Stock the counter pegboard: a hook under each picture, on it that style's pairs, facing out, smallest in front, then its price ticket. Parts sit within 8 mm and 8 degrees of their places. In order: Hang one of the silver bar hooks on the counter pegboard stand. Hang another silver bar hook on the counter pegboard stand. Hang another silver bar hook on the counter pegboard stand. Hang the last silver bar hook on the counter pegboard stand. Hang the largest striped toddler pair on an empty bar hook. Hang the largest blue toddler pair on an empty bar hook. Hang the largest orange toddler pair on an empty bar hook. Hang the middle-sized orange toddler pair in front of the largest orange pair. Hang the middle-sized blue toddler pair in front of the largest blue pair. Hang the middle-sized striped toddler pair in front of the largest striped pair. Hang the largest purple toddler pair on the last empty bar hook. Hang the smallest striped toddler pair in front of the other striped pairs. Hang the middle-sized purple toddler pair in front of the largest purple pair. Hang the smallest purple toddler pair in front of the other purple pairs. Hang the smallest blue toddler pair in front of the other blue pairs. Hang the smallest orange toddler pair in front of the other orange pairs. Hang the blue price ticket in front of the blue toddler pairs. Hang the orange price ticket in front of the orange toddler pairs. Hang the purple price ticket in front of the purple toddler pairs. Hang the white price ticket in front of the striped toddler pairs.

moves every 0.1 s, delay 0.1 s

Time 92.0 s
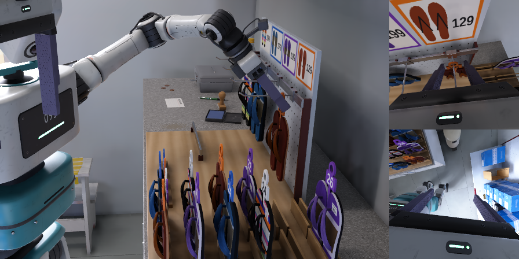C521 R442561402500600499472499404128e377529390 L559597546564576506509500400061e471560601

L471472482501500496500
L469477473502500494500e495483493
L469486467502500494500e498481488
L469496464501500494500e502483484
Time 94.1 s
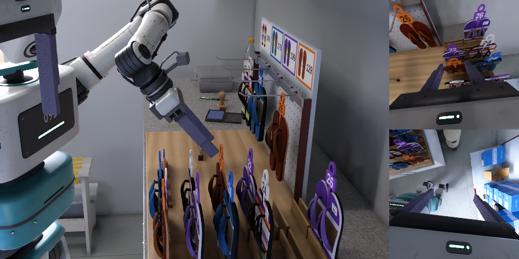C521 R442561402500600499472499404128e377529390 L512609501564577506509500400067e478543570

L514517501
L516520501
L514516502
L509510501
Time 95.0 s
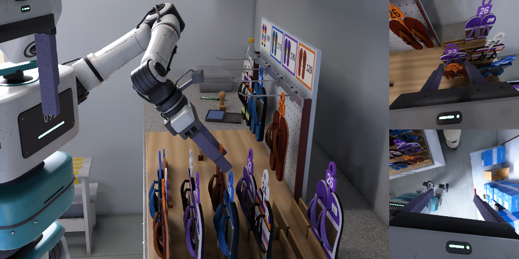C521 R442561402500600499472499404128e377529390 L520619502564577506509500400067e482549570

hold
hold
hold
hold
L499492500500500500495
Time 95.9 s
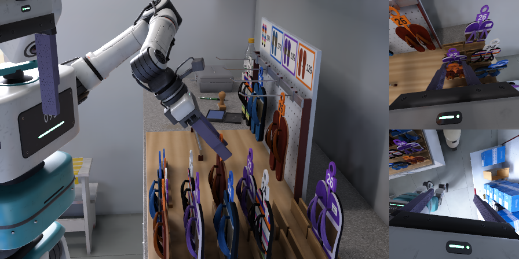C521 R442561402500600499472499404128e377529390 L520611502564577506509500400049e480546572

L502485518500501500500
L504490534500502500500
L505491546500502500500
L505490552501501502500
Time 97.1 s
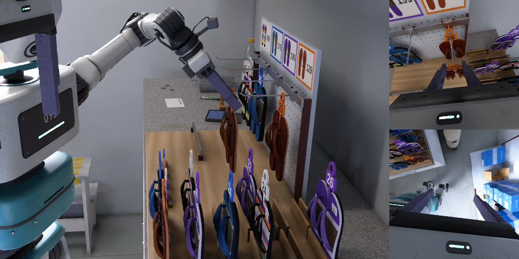C521 R442561402500600499472499404128e377529390 L529597544564577506509500400049e463560610

hold
hold
L506500500
L513501501
L522502502
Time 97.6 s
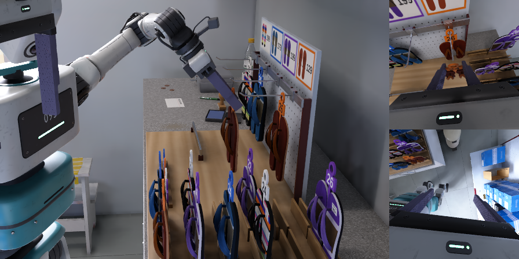C521 R442561402500600499472499404128e377529390 L530597544564577506509500400049e463560609

L528501503
L531502503
L531502503
L529503503e507497492
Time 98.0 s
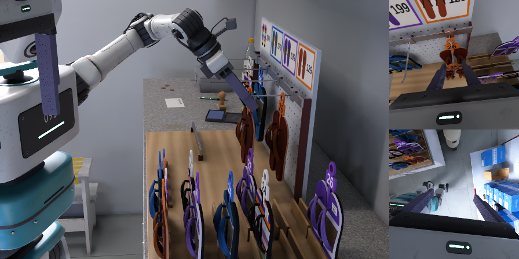C521 R442561402500600499472499404128e377529390 L542598545563577506509500400049e466561607

L526504502500500499500
L518504502
L510505501
hold
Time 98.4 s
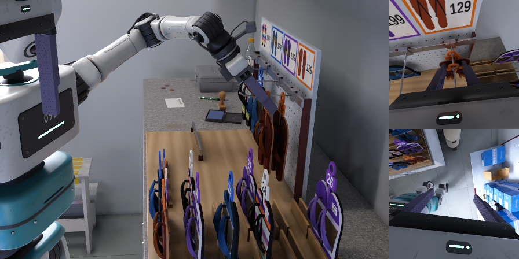C521 R442561402500600499472499404128e377529390 L553600546564577506509500400049e469560604

hold
L500500500
hold
hold
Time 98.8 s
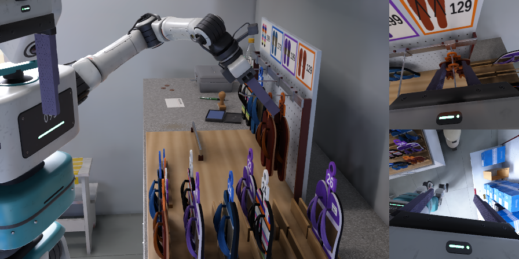C521 R442561402500600499472499404128e377529390 L554601546564577506509500400049e470561604

hold
L499500500500500500513
hold
hold
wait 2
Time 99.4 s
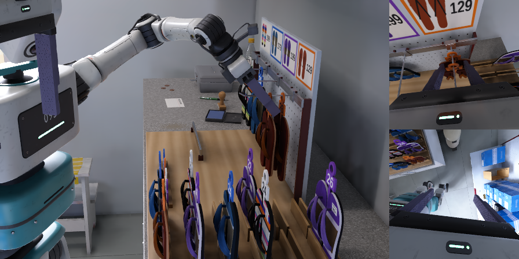C521 R442561402500600499472499404128e377529390 L554601546564577506509500400062e469561604

hold
hold
hold
L495493499
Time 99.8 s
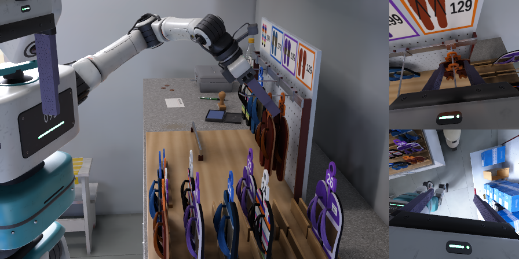C521 R442561402500600499472499404128e377529390 L554601546564577506509500400062e469561604

L488485498500500500506
L479475493
L474469486501500499500
L476471473502500497500
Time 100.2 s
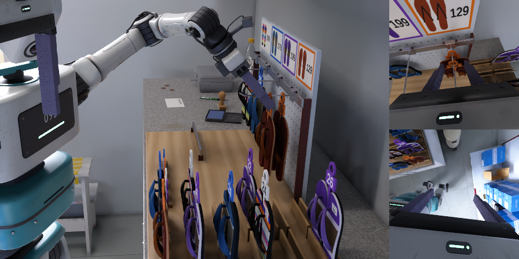C521 R442561402500600499472499404128e377529390 L549594544564577506509500400062e468559604

L480477461502500495500e504474476
L484487453502500494500
L486496449502501494500
L485506449501501495500
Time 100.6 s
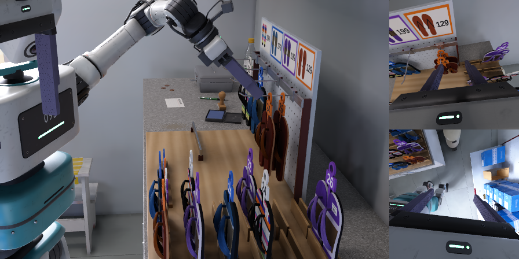C521 R442561402500600499472499404128e377529390 L539584529570571508509502400068e470548594

L483514451499500496500e511485462
L482520454498500496500e510488462
L481524455498501497500e511493461
L480525455e511496458
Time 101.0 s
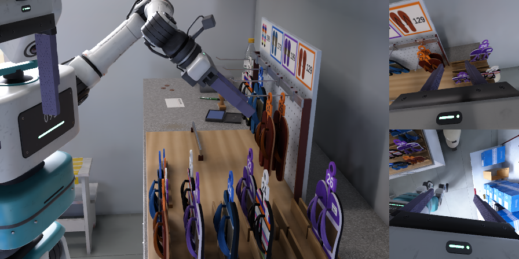C521 R442561402500600499472499404128e377528390 L531589507575566508509502400068e475542577

L480524455499500501500e509498454
L480522454499500502500e507500452
L481521453499500503500e504502452
L482519454499500504500
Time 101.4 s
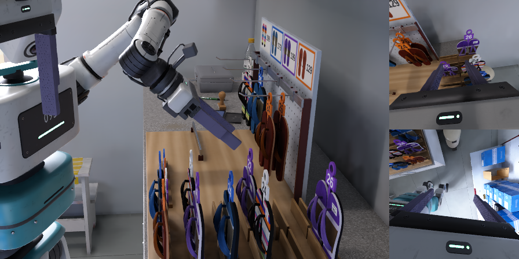C521 R442561402500600499472499404128e377529390 L522600487575566507509500400068e478541556

L484518458499500504500
L488516467
L493512477500501502500
L497507488
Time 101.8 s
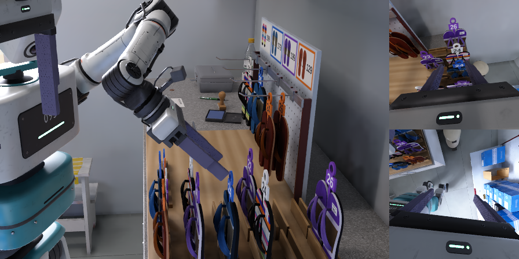C521 R442561402500600499472499404128e377529390 L515608469571570507509500400068e478544537

hold
hold
L501500500
hold
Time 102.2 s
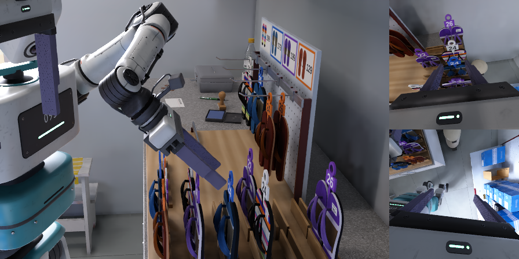C521 R442561402500600499472499404128e377529390 L514610466570571507509500400068e479545534

hold
hold
L504505501
L509511501
L515516501
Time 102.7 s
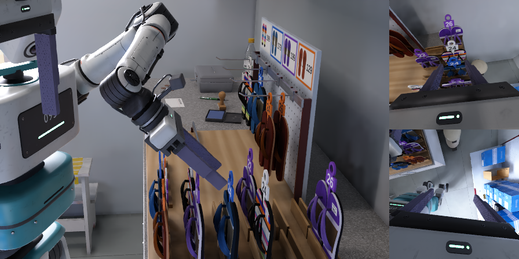C521 R442561402500600499472499404128e377529390 L515611466570571506509500400068e479545534

L518517502
L514514502
L509509501
L504505500
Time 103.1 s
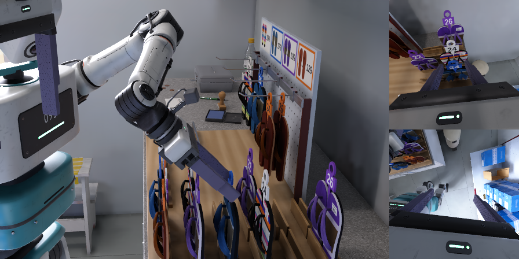C521 R442561402500600499472499404128e377529390 L522617466570571506509500400068e482549534

hold
hold
L500499500500500500477
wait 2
L500500500
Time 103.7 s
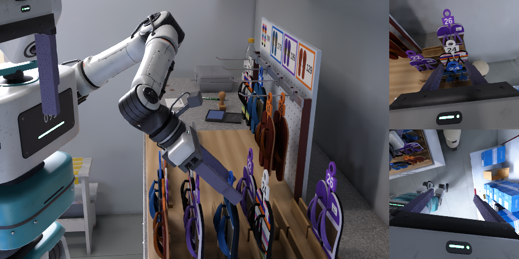C521 R442561402500600499472499404128e377529390 L523619466570571506509500400068e482550534

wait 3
L500500500500500500495
hold
hold
L500492500
L500483500
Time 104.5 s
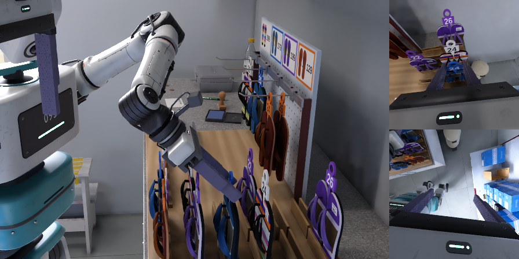C521 R442561402500600499472499404128e377529390 L523618466570571506509500400049e482550534

L500476500
L499475501
L500479506
L500487514
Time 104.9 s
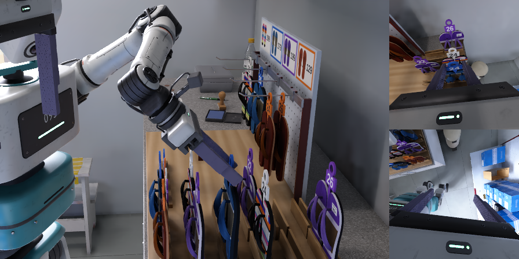C521 R442561402500600499472499404128e377529390 L523608467570571506509500400049e481547536

L500491529e499491530
L498493543499501500500e499491544
L498495550e498494552
L498497552
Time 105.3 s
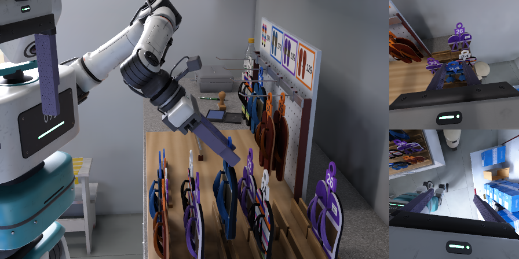C521 R442561402500600499472499404128e377529390 L522605481571571504507499400049e480543549

L498497553501500500500
L498497553
L498497553500500501500
L498496553e482512555
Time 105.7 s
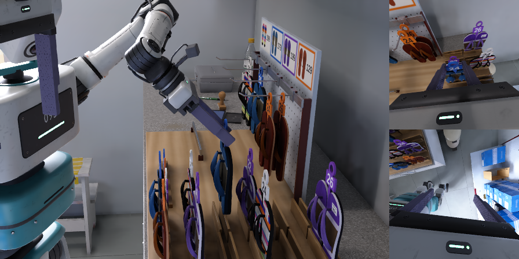C521 R442561402500600499472499404128e377529390 L522603505571571504506499400049e478544573

L498496553501499500500e479515552
L498496553e478520549
L499496553501498500500e476524547
L499497553501498500500e473528543
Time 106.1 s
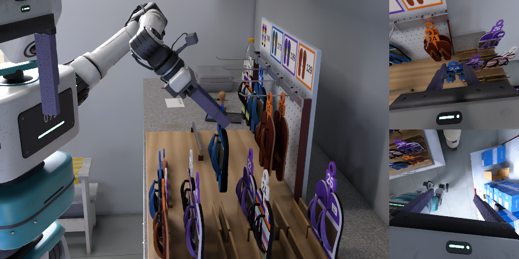C521 R442561402500600499472499404128e377529390 L521601528571571504507499400049e469552598

L498497553502498500500
L498496553501498500500
L499496553501498500500
L499497553501498500500
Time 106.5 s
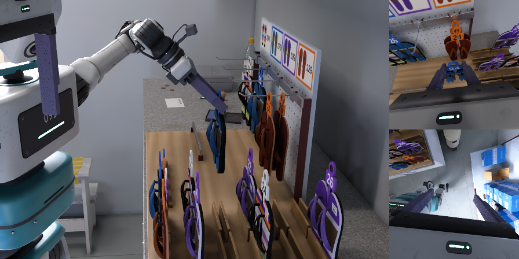C521 R442561402500600499472499404128e377529390 L521600552570571507509500400049e457567617

L499497553
L499496553
L499497553
L499497552
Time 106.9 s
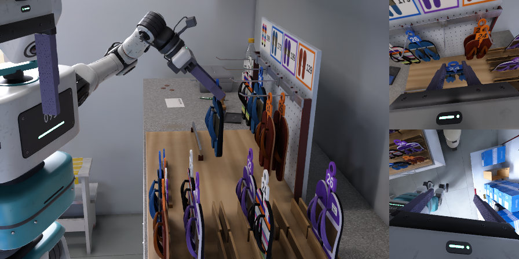C521 R442561402500600499472499404128e377529390 L521599576570571508510501401049e444587626

L499497552500500500500
L499497552
L500497550500500500500
L502497546
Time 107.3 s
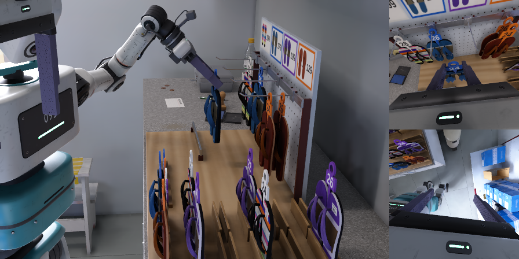C521 R442561402500600499472499404128e377529390 L521598599570571507510500400049e433602628

L504498535500501500500
L505498523
L504499512
L503499504
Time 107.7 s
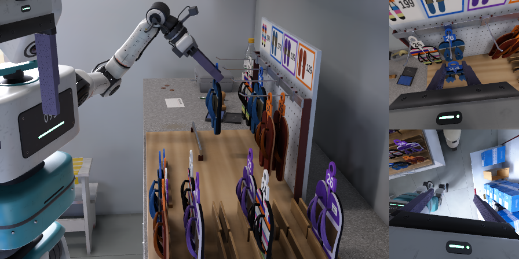C521 R442561402500600499472499404128e377529390 L522597613570571506508500400049e430606628

hold
hold
hold
L506500500
L513500501
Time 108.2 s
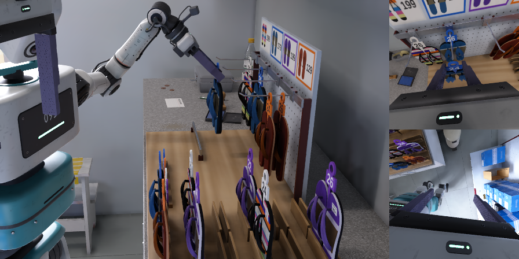C521 R442561402500600499472499404128e377529390 L523597613570571506509500400049e430605628

L522501503
L529501503
L531501503
L531501503
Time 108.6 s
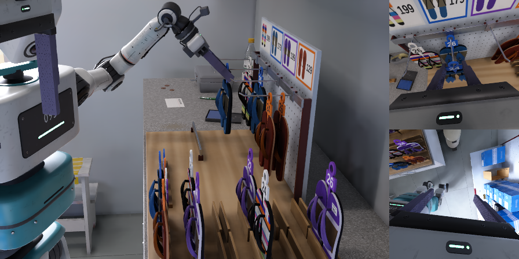C521 R442561402500600499472499404128e377529390 L532597614570571506508500400049e433600628

L529503503
L526504503
L518505502
L509505501
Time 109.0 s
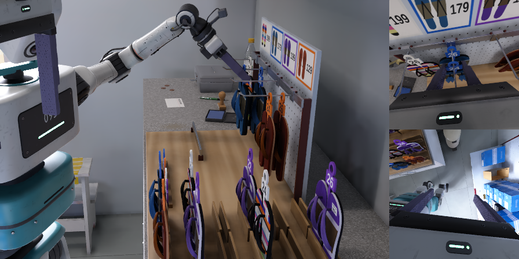C521 R442561402500600499472499404128e377529390 L545599615570571506509500400049e438594628

hold
hold
hold
hold
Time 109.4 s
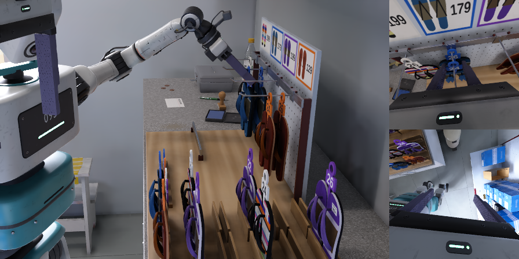C521 R442561402500600499472499404128e377529390 L547600615570571506509500400049e439593628

L500500500500500500512
hold
hold
hold
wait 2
